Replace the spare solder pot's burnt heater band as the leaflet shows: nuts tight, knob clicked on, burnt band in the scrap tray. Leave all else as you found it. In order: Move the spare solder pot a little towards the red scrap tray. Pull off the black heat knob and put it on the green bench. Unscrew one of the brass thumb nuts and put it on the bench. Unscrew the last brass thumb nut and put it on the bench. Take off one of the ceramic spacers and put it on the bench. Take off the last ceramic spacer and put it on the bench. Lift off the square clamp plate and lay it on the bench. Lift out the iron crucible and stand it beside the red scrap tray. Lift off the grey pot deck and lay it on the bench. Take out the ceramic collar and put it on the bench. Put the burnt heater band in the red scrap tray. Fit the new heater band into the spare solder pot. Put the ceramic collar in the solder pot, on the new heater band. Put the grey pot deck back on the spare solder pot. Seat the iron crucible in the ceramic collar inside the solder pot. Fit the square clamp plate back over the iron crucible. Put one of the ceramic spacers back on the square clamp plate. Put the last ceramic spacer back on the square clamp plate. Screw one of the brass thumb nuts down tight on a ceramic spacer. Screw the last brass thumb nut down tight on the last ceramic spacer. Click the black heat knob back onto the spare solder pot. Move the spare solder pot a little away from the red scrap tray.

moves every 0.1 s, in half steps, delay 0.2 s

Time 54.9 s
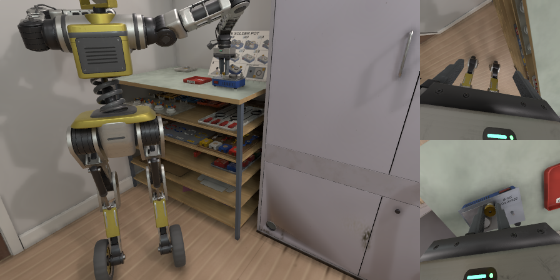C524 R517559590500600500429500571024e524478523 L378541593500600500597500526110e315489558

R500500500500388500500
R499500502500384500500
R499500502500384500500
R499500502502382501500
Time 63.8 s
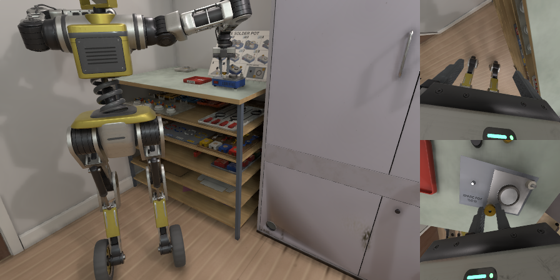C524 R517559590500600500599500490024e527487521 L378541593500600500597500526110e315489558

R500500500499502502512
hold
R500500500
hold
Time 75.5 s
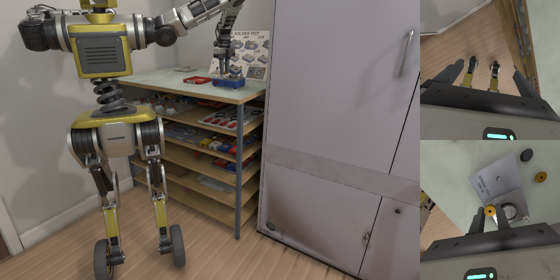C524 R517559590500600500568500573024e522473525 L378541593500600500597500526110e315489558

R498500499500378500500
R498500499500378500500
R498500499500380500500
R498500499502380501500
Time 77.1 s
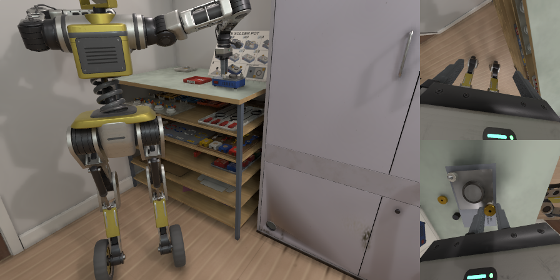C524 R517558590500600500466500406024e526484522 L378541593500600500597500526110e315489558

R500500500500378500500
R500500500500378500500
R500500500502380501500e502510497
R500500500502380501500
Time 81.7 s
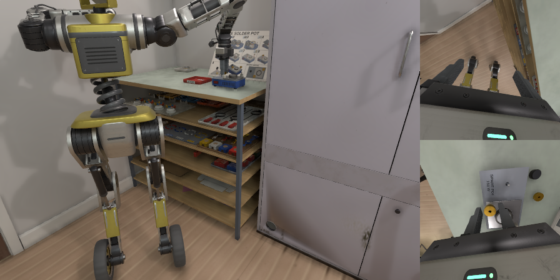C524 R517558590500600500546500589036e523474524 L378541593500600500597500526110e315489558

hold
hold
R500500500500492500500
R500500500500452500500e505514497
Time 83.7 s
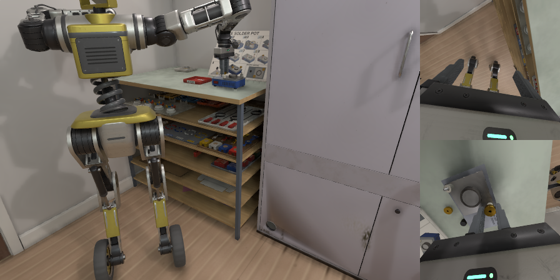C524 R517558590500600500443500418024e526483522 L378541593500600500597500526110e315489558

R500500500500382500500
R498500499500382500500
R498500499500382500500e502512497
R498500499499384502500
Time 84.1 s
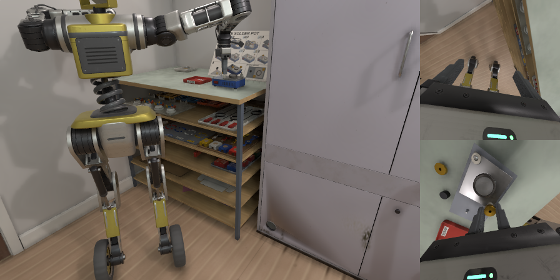C524 R517558590500600500525500403024e527485521 L378541593500600500597500526110e315489558

R500500500499384502500
R500500500500384500500
R500500500500390500500
R500500500500430500500
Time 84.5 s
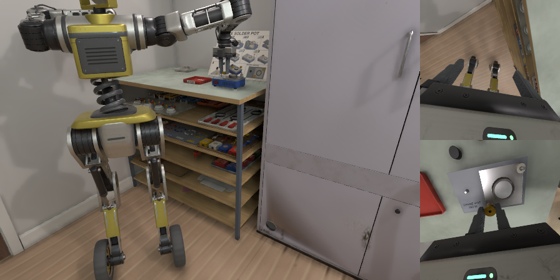C524 R517558590500600500589500455024e527487521 L378541593500600500597500526110e315489558

R500500500500474500500
hold
hold
R500498500
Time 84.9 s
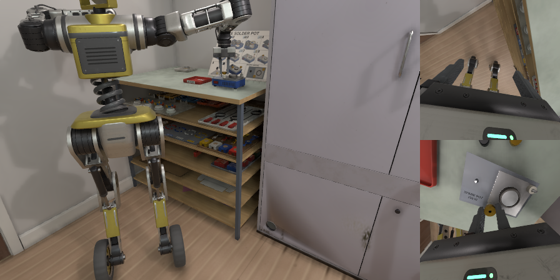C524 R517558590500600500600500495024e527487521 L378541593500600500597500526110e315489558

R500494500
R500492500
R500490500
R500490500
R500490500
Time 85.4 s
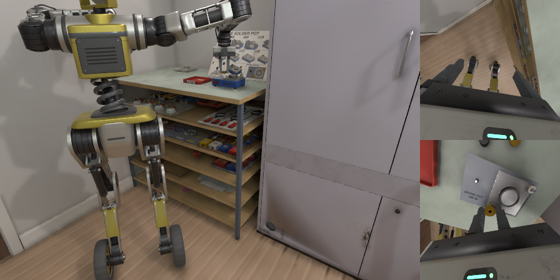C524 R517557590500600500600500495024e527487521 L378541593500600500597500526110e315489558

R500490500
R500488500
R500490500
R500494500
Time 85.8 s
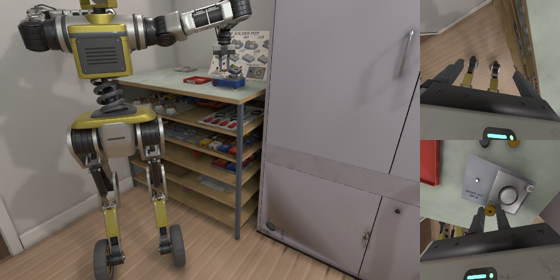C524 R517555590500600500600500495024e527486520 L378541593500600500597500526110e315489558

hold
hold
R512488479500516500500e498494473
R523478455500532500500
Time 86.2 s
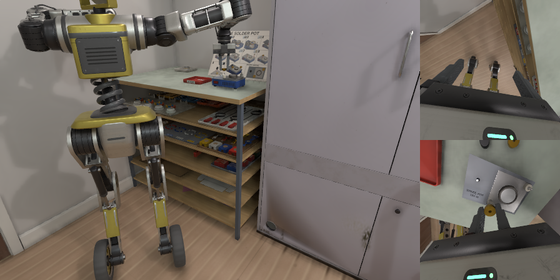C524 R517554590500600500600500495024e527486520 L378541593500600500597500526110e315489558

R532484434502542501500
R538500420499544502500
R542518416499546502500
R541532420500546500500
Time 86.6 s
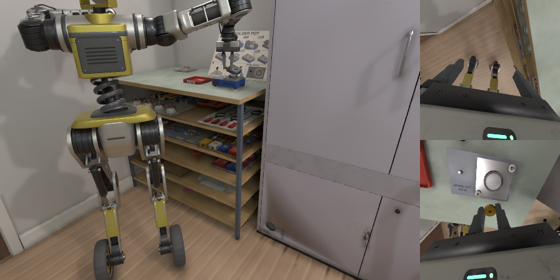C524 R522551580500600500596500472024e525483511 L378541593500600500597500526110e315489558

R534552432498544499500
R527568447498542499500e493504477
R515574468500536500500
R507568485500526500500
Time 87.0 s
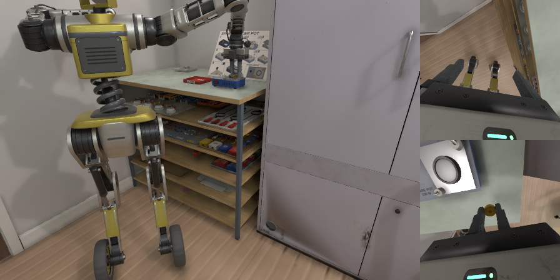C524 R530560564500600500581500442024e520478498 L378541592500600500597500526110e315489558

R501554496500514500500
R500542500
R500524500
hold
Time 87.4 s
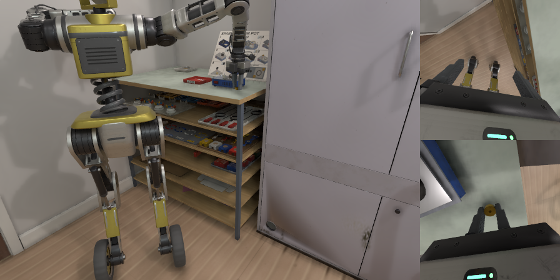C524 R531573561499600500571500429024e522480500 L378541593500600500597500526110e315489558

hold
R500500500500500500512
hold
hold
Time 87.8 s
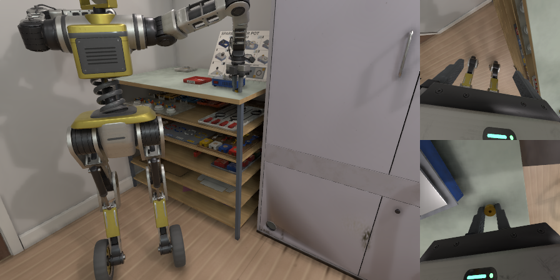C524 R531575561500600500571500430024e522481501 L378541593500600500597500526110e315489558

hold
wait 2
R500476500
R502450501500502500492
R502432501498508499500
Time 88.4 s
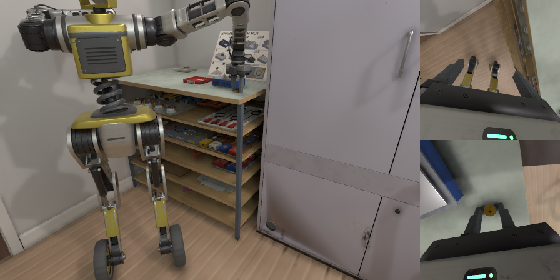C524 R531575561499600500571500430036e522481501 L378541593500600500597500526110e315489558

R501426508500514500500
R508424529500526500500e497490500
R513430551500534500500
R518448573499538502500
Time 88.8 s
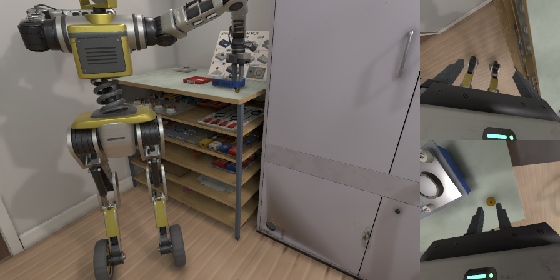C524 R532560562500600500565500424028e520477497 L378541593500600500597500526110e315489558

R523468587499538502500
R525488594500538500500
R523504593501538498500
R519518579501540498500
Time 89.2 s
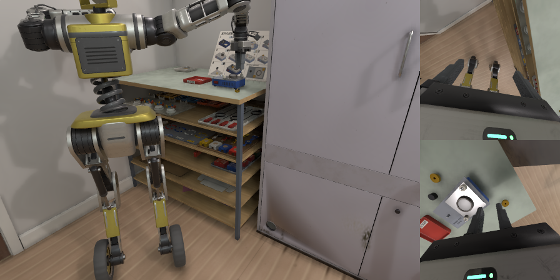C524 R536550578499600500542500409028e523478507 L378541593500600500597500526110e315489558

R515526558500536500500
R509518533500522500500
R504508511
hold
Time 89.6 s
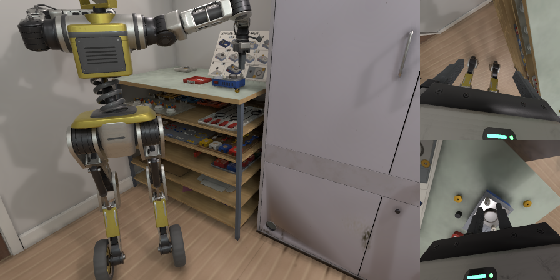C524 R540554593499600499517500401028e526484523 L378541593500600500597500526110e315489558

R501500498501500498500
hold
hold
R502516501
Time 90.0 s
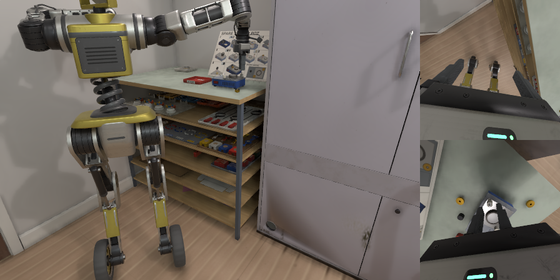C524 R540554594500600500515500401028e527485524 L378541593500600500597500526110e315489558

R502534501500498500500
R502542501
R502536501
R499522502
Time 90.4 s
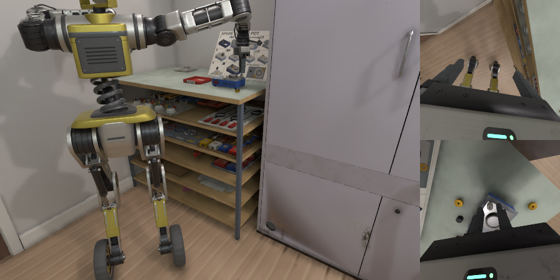C524 R540559594500600500516500401028e527486525 L378541593500600500597500526110e315489558

hold
hold
hold
R501500498500500500472
hold
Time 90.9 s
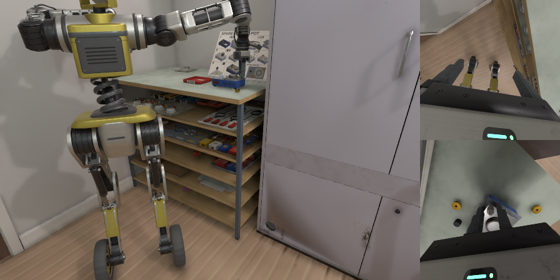C524 R540563594500600500516500401028e527487526 L378541593500600500597500526110e315489558

hold
hold
R500490500
R500474500
R500462500
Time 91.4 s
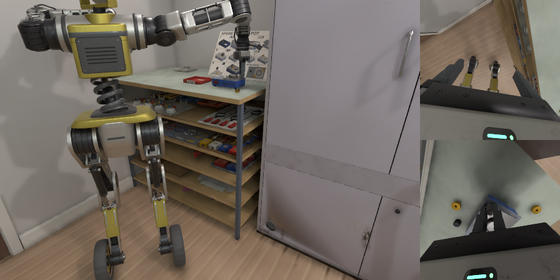C524 R540563594500600500516500401014e527487526 L378541593500600500597500526110e315489558

R499458502
R499466502
hold
hold
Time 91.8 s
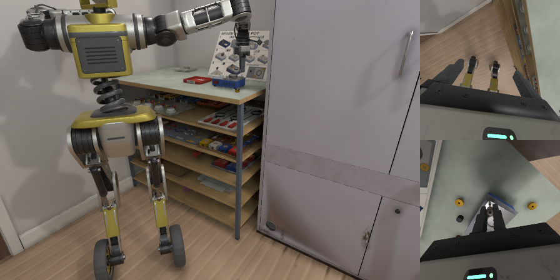C524 R540557594500600500516500401014e527485525 L378541593500600500597500526110e315489558

hold
hold
R533496493500520500500
R564496487500540500500
R582520484500548500500
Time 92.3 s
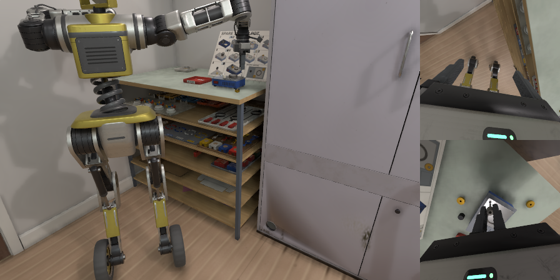C524 R540554594500600500516500401014e527485525 L378541593500600500597500526110e315489558

R581552485500548500500
R563580489500548500500
R539590493498544499500
R517580495500528497500
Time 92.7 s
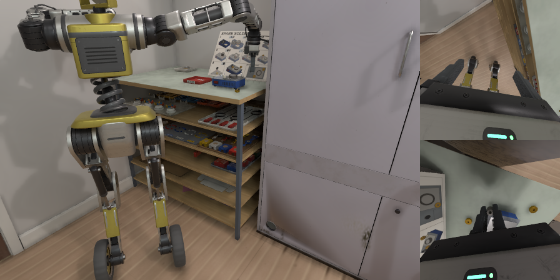C524 R555558591499600500484500401014e527487527 L378541592500600500597500526110e315489558

R504558498
R498530499
R500508500500500500500
hold
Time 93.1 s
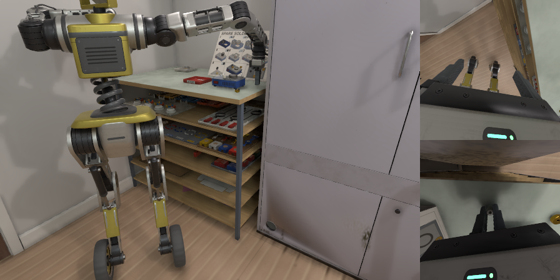C524 R561573590500600500463500407014e527492532 L378541593500600500597500526110e315489558

hold
R499500502500500500514
hold
hold
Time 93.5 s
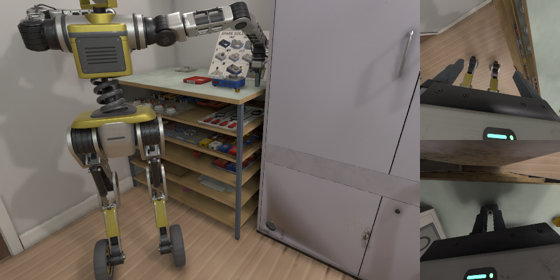C524 R561575590500600500463500407014e527492532 L378541593500600500597500526110e315489558

hold
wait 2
R500474500e502498488
R498444499500498500500
R488420498500490500500
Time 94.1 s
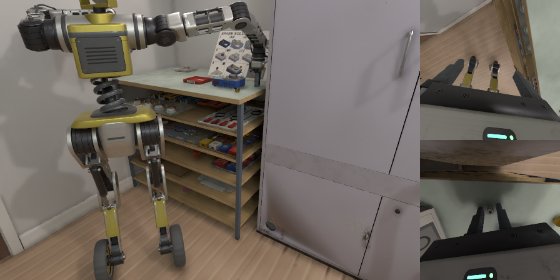C524 R560575590500600500463500407028e527493532 L378541593500600500597500526110e315489558

R473414499500480500500
R446422500500474500500
R420436500500470500500
R402456501499470502500
